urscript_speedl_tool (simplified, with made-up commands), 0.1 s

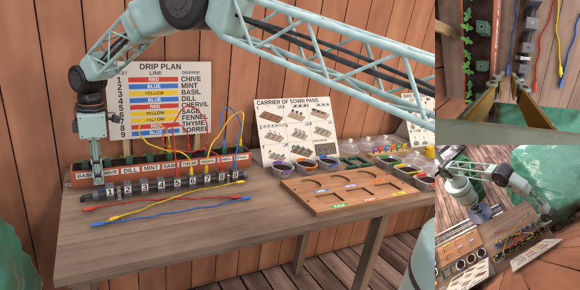R -380 539 956, 1 100 0, 34 0 -94, 19. Base. Camera 602, 2 38 92, 100 -6 0

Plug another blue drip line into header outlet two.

speedl(in_tool([-0.001, -0.001, 0.094, 0.00, 0.00, 0.00]), a=5)
rq_move(228)
set_base([0.000, 0.000, 0.00])
